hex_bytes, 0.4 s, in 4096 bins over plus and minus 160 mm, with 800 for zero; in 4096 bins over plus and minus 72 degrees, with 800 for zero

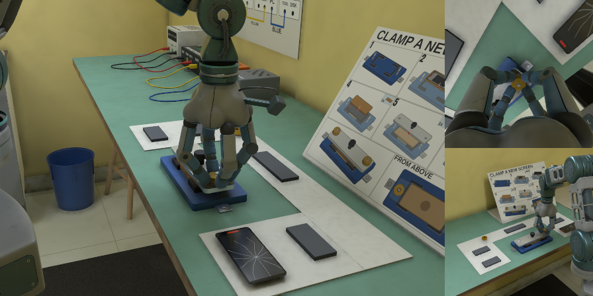R -1 334 687, 0 100 0, -95 0 -31, 23, tips 0 -21 156, 20 0 156, 0 21 157, -22 0 156. Base. Camera 387, 1 39 92, 100 -2 0

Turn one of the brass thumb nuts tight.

8008007FA80080080AD708007828318C48008598008CD85D74680084C800800800
